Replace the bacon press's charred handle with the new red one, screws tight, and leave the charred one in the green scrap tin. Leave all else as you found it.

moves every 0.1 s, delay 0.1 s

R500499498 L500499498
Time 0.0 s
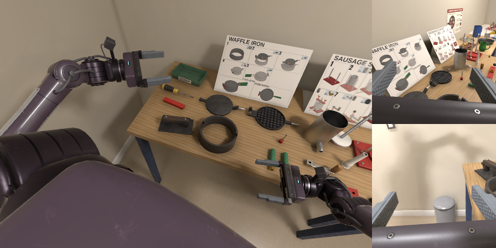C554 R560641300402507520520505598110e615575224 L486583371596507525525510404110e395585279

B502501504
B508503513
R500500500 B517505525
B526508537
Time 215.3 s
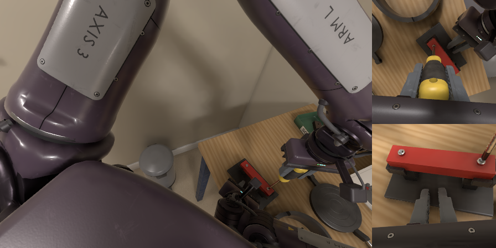C553 R554655298549568555574501433013e604587232 L567606290501600501400501497032e501497304

L501499501499446499500
L501499501499446499500
L500500501500446500500
L500500501500445500500
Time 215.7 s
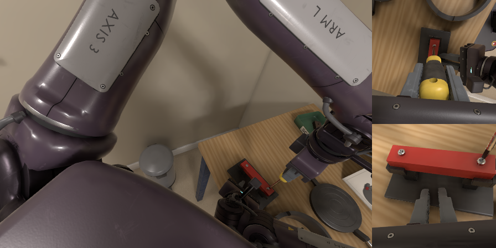C553 R554655298549568555574501433013e604587232 L568606290501600500426501432032e501502309

L500499501500445499500
L499500501500446499500
L499500501500446500500
L499500502499446500500
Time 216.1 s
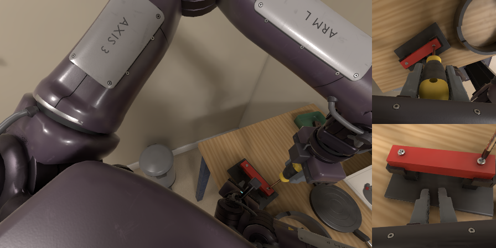C553 R554655298549568555574501433013e604587232 L568606291501600501511501401032e503510316

L499500501500446499500e500513509
L498500501500446499500e500508505
L498499501500445499500e499503502
L498499500500445500500e499499500
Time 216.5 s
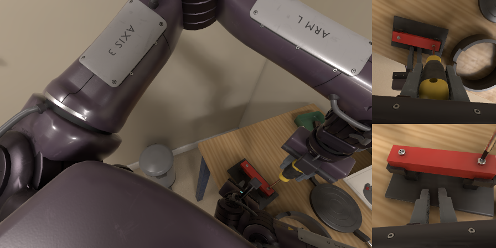C553 R554655298549568555574501433013e604587232 L568606291501600501581500441032e502514319

L497499500500446500500e500500500
L498500500499446499500e499500501
L498500500499446499500e499501502
L497499500500445500500e500498499
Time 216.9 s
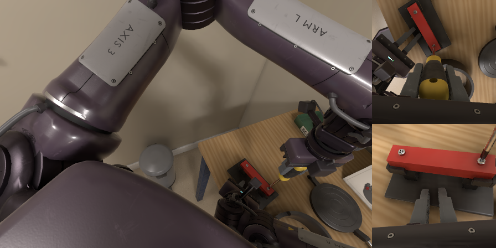C553 R554654298549568555574501433013e604587232 L567606292501600501598499520032e502514319

L497499499500445500500e500501501
L498500498500446499500e500500500
L499501499499448499500e500503501
L499504499499460500500
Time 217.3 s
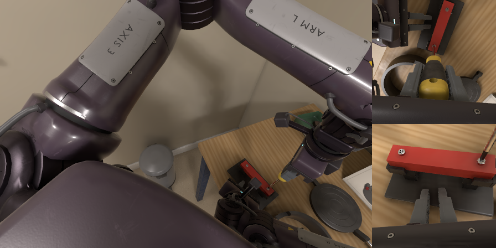C553 R554655298549568555574501433013e604587232 L567606291501600501552499585032e502514319

L499507499500475500500
L499506500500488500500
hold
hold
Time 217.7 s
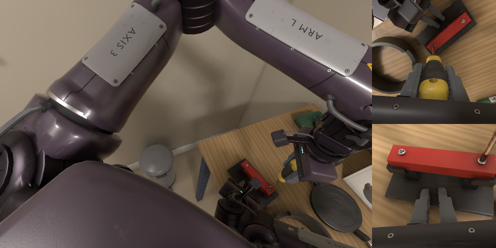C553 R554654298549568555574501433013e604587232 L567607291501600501521499598032e502516321

hold
L499504501500523500500
L500504501500546500500e501490493
L500504501501554501500e501486490
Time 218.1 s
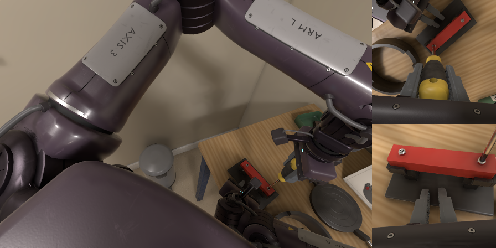C553 R554654298549568555574501433013e604587232 L567607291501600500543499590032e502514319

L500504500501554500500e502487490
L500504500501554500500e501488490
L501504500500555500500e501488489
L501504500500555500500
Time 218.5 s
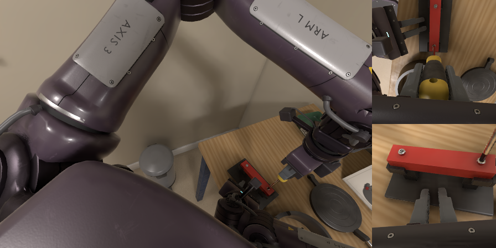C553 R554655298549568555574501433013e604587232 L568607292500600501591499541032e502509316

L500504500501555500500
L500504500501555500500
L501504499501555500500e502488485
L500504499500554500500e502487484
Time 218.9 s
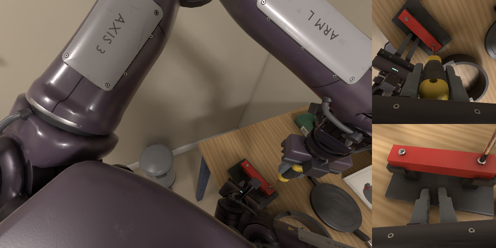C553 R554655298549568555574501433013e604587232 L568607292500600501592500462032e502504311

L500504499500555500500e502488484
L500504499500555500500e502490484
L500504499500555500500
L499504498500555500500e502496491
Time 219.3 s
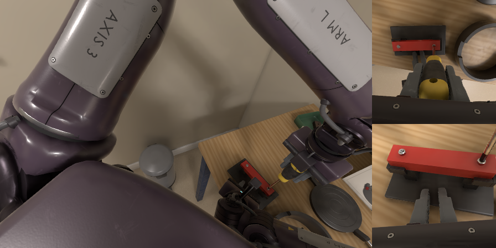C553 R554655298549568555574501433013e604587232 L569607291500600500527500404032e503497302

L499504498501555500500e501500498
L499504499500555500500e501501500
L498504500500555500500e501501501
L498504499500556500500e501502503
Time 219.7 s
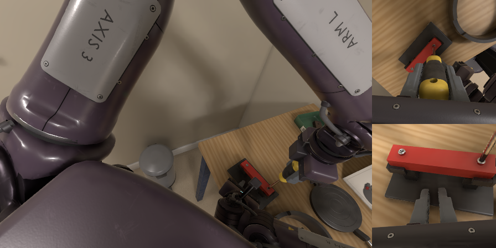C553 R554654298549568555574501433013e604587233 L568607291500600501458501409032e503496301

L498504499500554500500e501502502
L498504500500541500500e501503502
L499504500500528500500e501502501
L499504500500522500500e502500497
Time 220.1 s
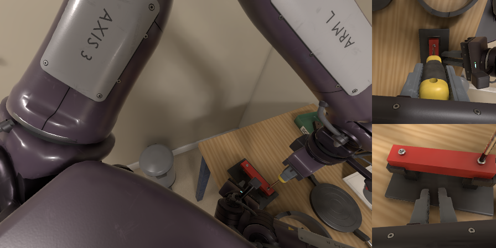C553 R554655298549568555574501433013e604587233 L568607290500600501409501458032e502496301

R500500500500500500500 L500500500500495500500e500501501
Le500502503
hold
hold
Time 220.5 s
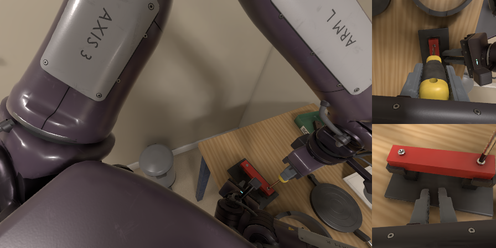C553 R554654298549568555574501433013e604587232 L568607290500600501408500461032e502496301

hold
R494488495 L498494500500501499500
R492478492 L498490500
R494484494e501496502 L498492499
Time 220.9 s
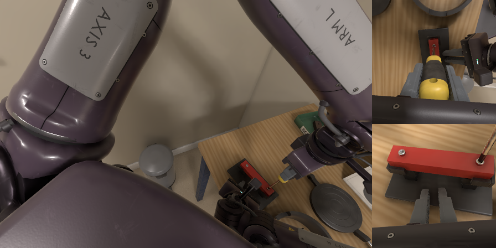C554 R552651296549568555574501433013e604587231 L567605290500600501408501461032e500495301

R497495497e499494508 L498497499
Re498494511
Re497494512
R499500500e496494512
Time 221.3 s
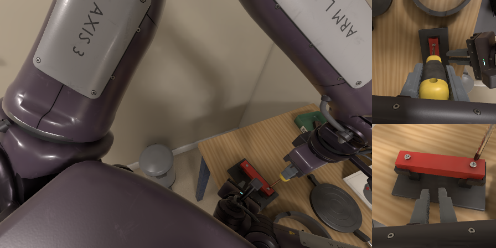C553 R552648295549568555574501433013e604583236 L567604290500600501408501461032e500494301

Re495495512 L499499500500500499500
Re494495512 L498499499
R498500499500500500540e494495512
R495487495500499500540e499490510 L499499499500491500500
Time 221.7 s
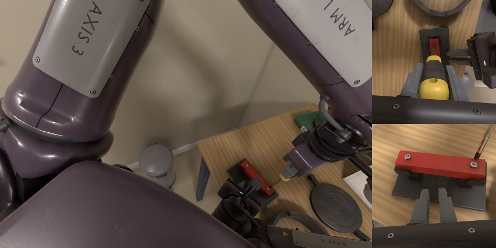C554 R552648295549568555574501433013e602581241 L567604290501600501408501461032e499494301

R490468488501498500540e505481508 L499500500499477500500
R492465490503493500540 L500499502498476498500
R500478498504487500540 L500499505495488495500
R506488503505483500530 L501499509492496492500
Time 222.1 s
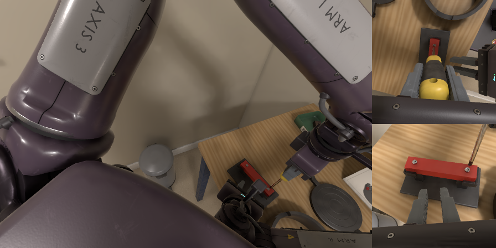C554 R549637292544567561580503439033e605570244 L568604291503600499421502439032e497496307

R508492504505481500500 L502499512489497489500
R507493504505483500500 L502499513488496488500
R505493502504485500500 L501499513489497489500
R504493502504485501500e517495472 L501498512490498490500
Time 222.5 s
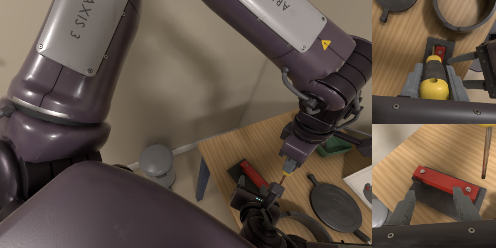C554 R553634294526562575592507463055e612555239 L569604296519597483425503434032e486501320

R505493501505484501500e523513447 L502497512489497489500
R509492500506483500500e525508432 L502498512488496488500
R509492501506482500500e519498432 L503498513488496487500
R507492501506481501500e512492437 L503497515488497487500e472528523
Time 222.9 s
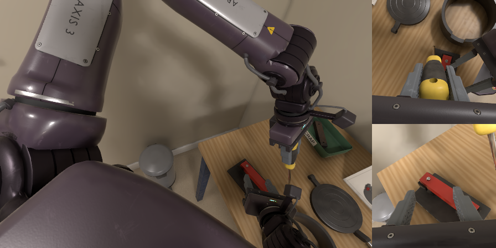C554 R556630295508557582598509484055e620557221 L570603301534589470428504430032e476507328

R507492501505481501500e506490444 L502500516487497487500e472536523
R506492501505482500500e501493450 L502505516487496487500e474539520
R507492501505482500500e498495458 L502509516487496487500e480536515
R508492500505481501500e496496466 L502514515487496487500
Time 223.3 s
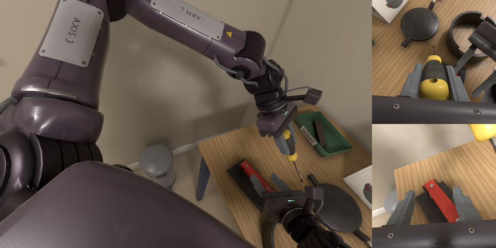C554 R559626296482549585598510516055e623554192 L572604309554571456434504425032e462524339

R509491500505481501500e495499472 L502519515487496487500
R510491501505482501500e496501479 L502522515488497488500
R513489502506482500500e497501486 L501519513491497490500
R517486502506481500500e499496495 L500513509494498493500
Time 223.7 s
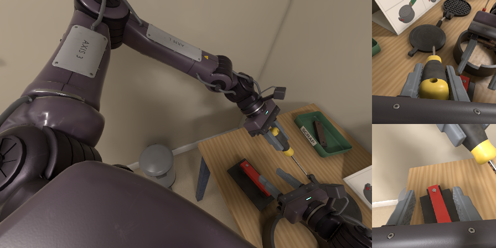C554 R563623297461543581591509540055e621553183 L573612315567553448438501422032e458537342

R525482505505481501500e501494503 L499506503497499496500
R533478509505482501500e503494511 L499501500
R533478515505482501500e506494525
R530479520505482500500e507494535
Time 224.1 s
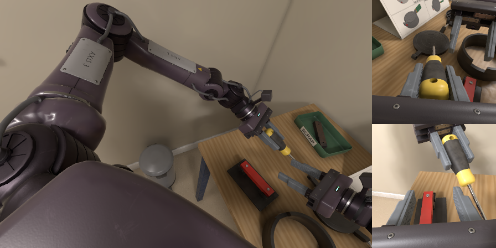C554 R574616299439536571577505564055e621551182 L574616317571545446439501420032e457543343

R522483519504486500500e506497534
R514488515503490500500e503499527
R506494507502495500500e502501517
Re501499508
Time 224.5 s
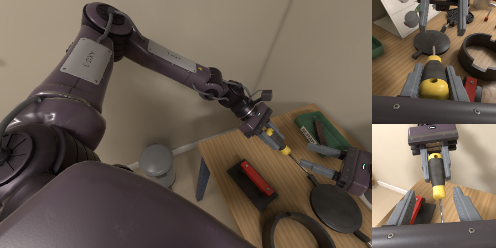C554 R586609307424531557560501580055e623549195 L573616317571545446439501420032e457543342

hold
hold
R499500499500500500500
hold
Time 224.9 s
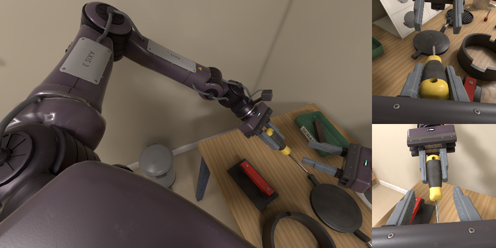C554 R586608308424531557560500580055e623549196 L573616317571545446440501420032e457543343

hold
hold
hold
R493506504
R487513510501500500500 L499499500
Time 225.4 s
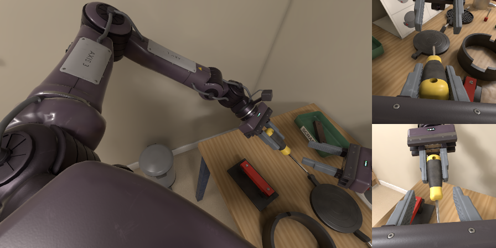C554 R586609308424531557560500580055e623549197 L573616317571545446439501420032e457543343

R484517514
R483518514501501500500
R484516511
R487512507
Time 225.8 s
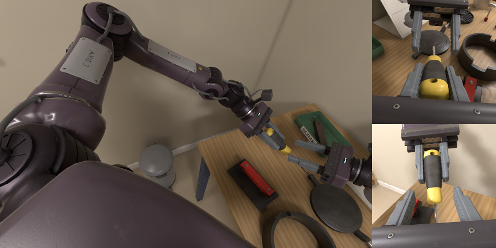C554 R579617313424530557560500580055e623554204 L574616317571545446439501420032e457543342

R492506504
hold
hold
R500499499500500500460
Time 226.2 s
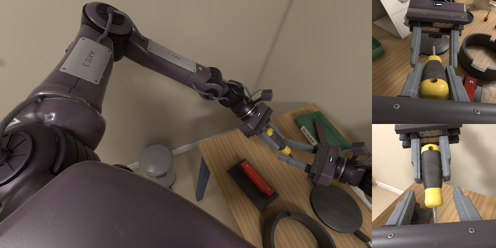C554 R576619315424530558560499580055e623555206 L574616317571545446439501420032e457543342

R499499499500500500460
R499499499500500500460
hold
R499499499500500500460
R499499499500500500469
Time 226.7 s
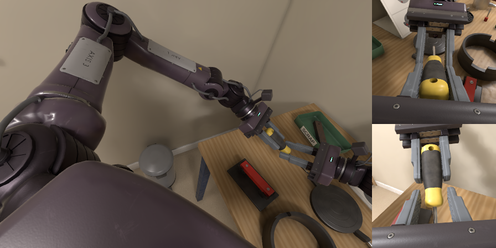C554 R576619315424530558560500580031e623555206 L574616317571545446439501420032e457543342

hold
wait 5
R498500499
hold
hold
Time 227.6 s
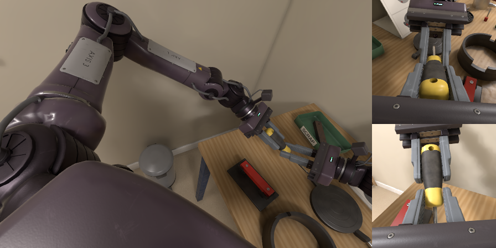C554 R576619315424530558561500580026e623555206 L573616317571545446439501420032e457543342

hold
L499499499500500500520
hold
hold
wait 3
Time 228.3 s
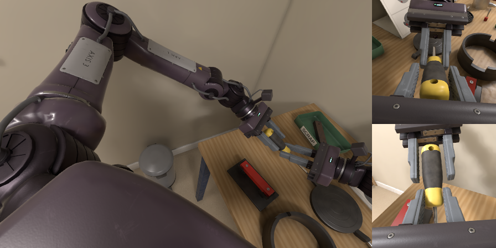C554 R576619315424530558560500580026e623555206 L574616317571545446439501420052e457543342

hold
hold
L494496503
L485491510
L475484517e474499498
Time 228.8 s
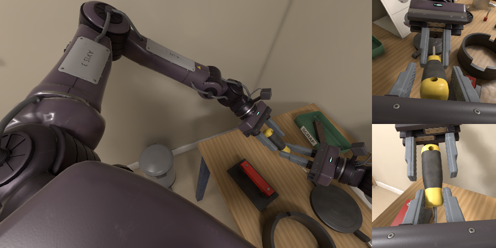C554 R576619315424530558560500580026e622555206 L572615318571545446439501420052e456542342

L467479523
R501501503499502499500 L467479523
R507505509497505497500 L474482518
R514512516495509496500 L484490511
